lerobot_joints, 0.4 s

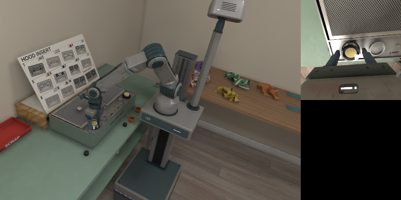R joints 4 39 -44 113 40 44 17, 429 -285 966, 1 1 -100, -100 -3 -1, 71. Torso joints 594. Base. Camera 1237 294 1834, -79 -27 -56, -42 89 16
{"j1.pos": 4.1, "j2.pos": 39.2, "j3.pos": -43.8, "j4.pos": 112.8, "j5.pos": 39.8, "j6.pos": 44.1, "j7.pos": 16.7, "grip.pos": 64, "t1.pos": 593.8, "forward.pos": 0.0, "left.pos": 0.0, "turn_left.pos": 0.0}

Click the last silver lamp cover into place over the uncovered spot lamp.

{"j1.pos": 2.4, "j2.pos": 36.8, "j3.pos": -46.3, "j4.pos": 112.8, "j5.pos": 36.9, "j6.pos": 46.4, "j7.pos": 18.6, "grip.pos": 64, "t1.pos": 593.8, "forward.pos": 0.2, "left.pos": 0.0, "turn_left.pos": 0.0}
